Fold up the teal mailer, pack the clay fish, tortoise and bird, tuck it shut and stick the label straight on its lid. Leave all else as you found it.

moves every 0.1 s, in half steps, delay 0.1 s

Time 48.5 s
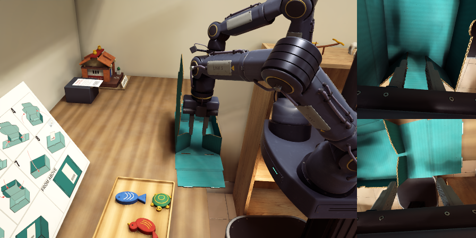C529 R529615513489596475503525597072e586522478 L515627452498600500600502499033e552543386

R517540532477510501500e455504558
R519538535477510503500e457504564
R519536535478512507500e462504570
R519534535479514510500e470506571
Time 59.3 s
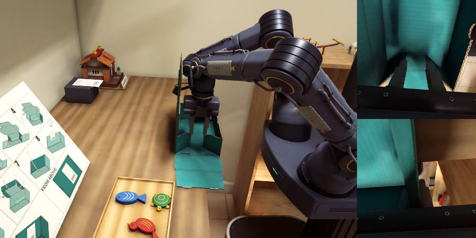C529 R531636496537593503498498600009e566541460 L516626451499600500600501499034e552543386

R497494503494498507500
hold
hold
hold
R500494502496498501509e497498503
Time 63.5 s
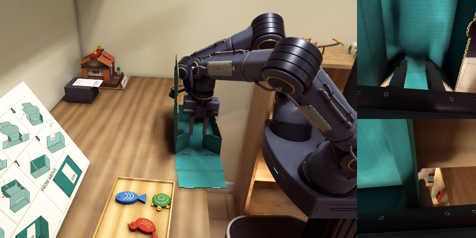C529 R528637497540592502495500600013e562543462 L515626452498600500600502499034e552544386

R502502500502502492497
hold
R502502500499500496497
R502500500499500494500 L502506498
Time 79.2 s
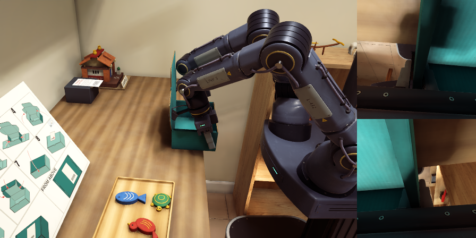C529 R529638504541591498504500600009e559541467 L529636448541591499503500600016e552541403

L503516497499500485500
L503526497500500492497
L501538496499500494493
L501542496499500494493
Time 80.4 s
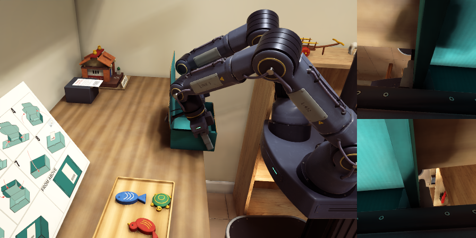C529 R529638504540592499504499600009e559542467 L527637448544590498505500600009e551543404

L506506501501502494500
L508512502502502492500
L508518502501502488500
R502500498499498496500 L510524500499502485510
L510526500500502484505
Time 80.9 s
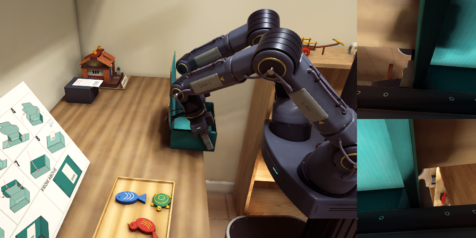C529 R529638504539592499505499600009e559542467 L527637448543590498505500600009e550543404

L510528500
L510526500
L510524500500502484500
L513524499
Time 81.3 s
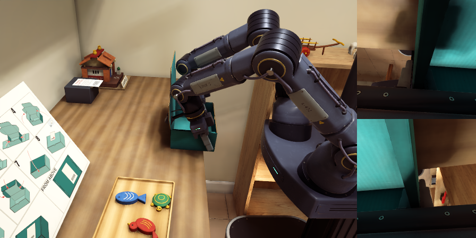C529 R529638504539592499505500600009e558542467 L527638448543590499505499600014e550543404

L513526499
L513528499
hold
L513528499
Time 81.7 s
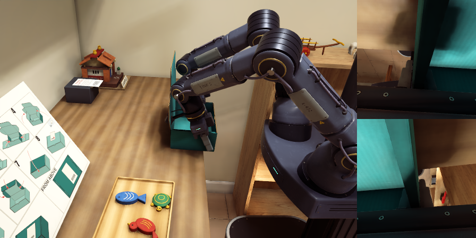C529 R529638504539592499505499600009e558542467 L527638448542591499505499600014e550543404

hold
L513528499
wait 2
L513524499498502481496
R502498498 L511518498500502484486
R504498499 L511508498499502487500
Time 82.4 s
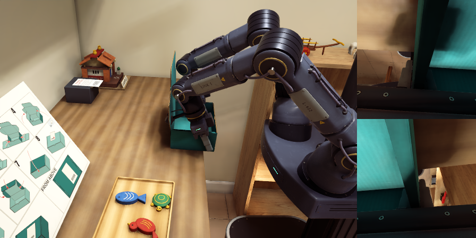C529 R529638504539592499505500600009e558542467 L527639448541591499505498600014e551543404

R504496499499500496500 L508500500500502492500
R504492499 L508494502502500492500
R501488496 L506488501
R484488490 L489488495
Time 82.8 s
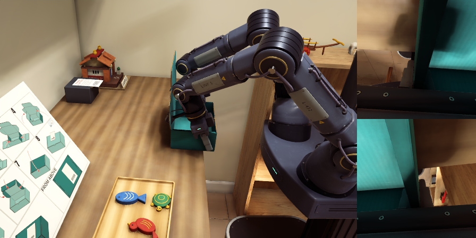C529 R529637504541591498505500600009e559542467 L527638448541591499505499600009e551542403

R463492484500498502500 L470490489503500497500
R442496477 L449496481502498498500
R429500470499496504500e472526496 L438498476
R421500468e468534495 L430500472500498498500
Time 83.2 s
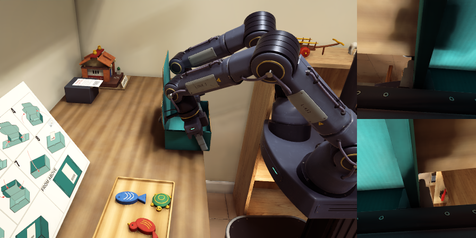C529 R520636501542591499504499600009e554546467 L519637444542591500504498600009e548546402

R421500468499496504500e467536503 L430500472500498498500
R434502473e474530505 L443500479502498498500
R455502480497498503500e485520505 L462498486
R474500488e491512504 L481496494
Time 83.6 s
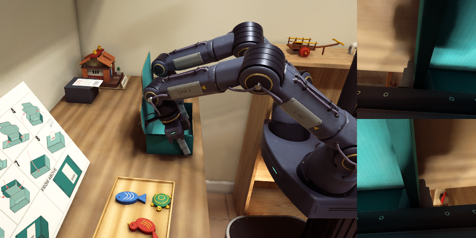C529 R507636495542591501502499600009e549551467 L506637439542591500502498600009e544552403

R489500494
hold
L503498503
hold
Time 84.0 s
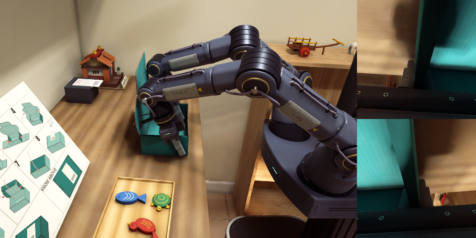C529 R504636494542591500501499600009e547553468 L504637438542591501502498600009e542553403

R498502498 L503500503
R498504498 L503502503
R498506498 L503506503
R498510498 L503510503
R500510498 L503512503
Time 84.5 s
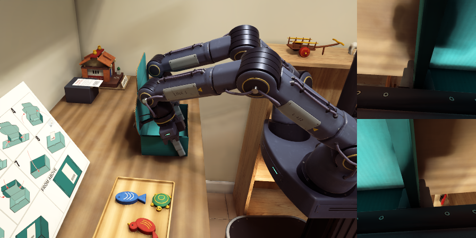C529 R504637494542591500501499600009e547553468 L504638438542591501502499600009e542553403

R501508496499500504517 L503512503
hold
R500496498499500504500
R500474498499500514500
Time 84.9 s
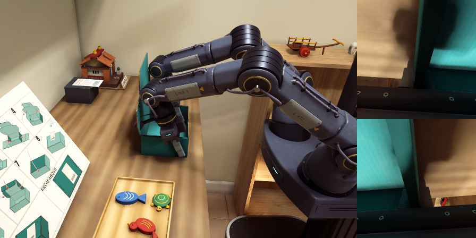C529 R504638494539592500502500600017e548552468 L503639438539592500502499600009e543553403

R502448502500500527500
R501420504501500541500e583422487
R497408514499502549474e595420496
R483414541493502539500
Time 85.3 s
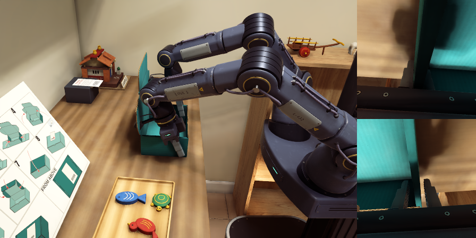C529 R503626494516599500502500600026e564538466 L503638438539592501502498600009e543553403

R464430572484502525500
R441446590475500513500
R425458590470500506500e427514609
R402476564467500501500e406550600
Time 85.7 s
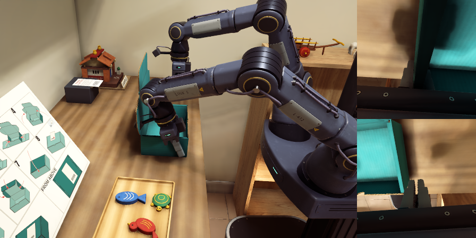C529 R496613507500599488502512599000e563532480 L503638438539592501502498600009e543553403

R383490532467500501500e397578596
R386500496471500502500e411588577
R401502468477500503500
R440502446485500501500
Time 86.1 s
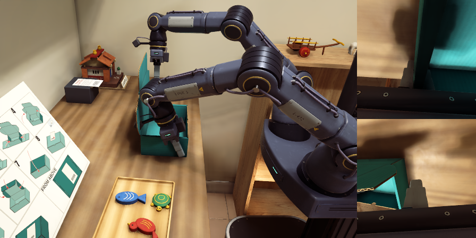C529 R473609515500594467502533594000e543546499 L503639438539592501502499600009e543553403

R480502442
R513498460499502506500
R533498481499502514500
R554494489501500525500
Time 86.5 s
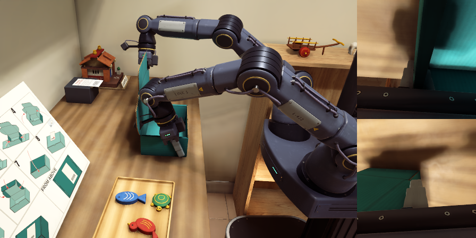C529 R467610506497592461501539592000e543546498 L503638438539592501502498600009e543553403

R565494486501500531500e588412462
R565492467502500535500e598418466
R558492449502500539500e604424472
R537492432501498541500
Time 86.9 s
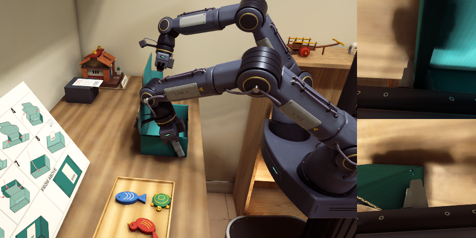C529 R479609501475589461492538592000e564528491 L503639438539592500504498600009e543553403

R510492424501498541500
R481494428502500535500
R457494435501500531500
R449496454500498520500
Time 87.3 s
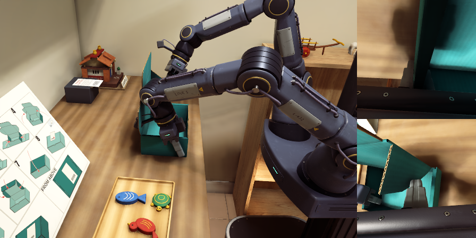C529 R480608487451579463482533593000e573523489 L503638438539592501503497600009e542553403

R453498469e471520481
R469498485
hold
hold
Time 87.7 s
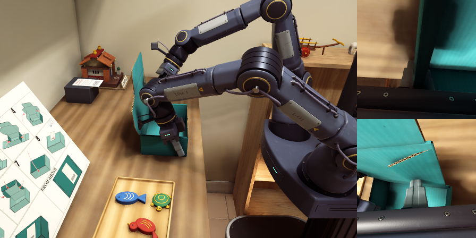C529 R472607481447576462479532592000e570526487 L503638439539592501502498600009e543553403

hold
hold
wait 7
R516498501
R540496505
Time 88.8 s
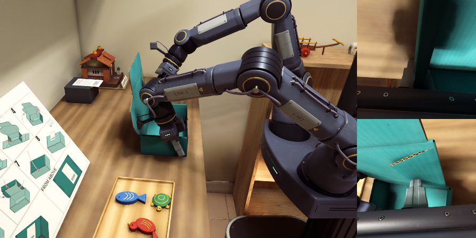C529 R472607481447575462479532592000e570525487 L503638439539592501502498600009e543553403

R556494508
R558494509
R540496505
R520498502
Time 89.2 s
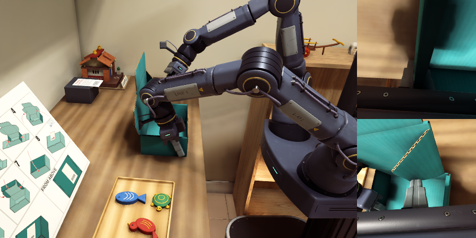C529 R482606483446575462479532592000e579520492 L503638439539592501502498600009e543553403

hold
hold
hold
hold
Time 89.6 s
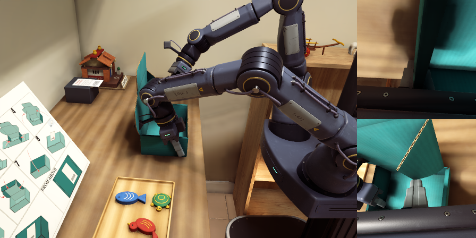C529 R483606483447575462479532592000e579520492 L503638439539592501502498600009e543553403

hold
R503498495
hold
hold
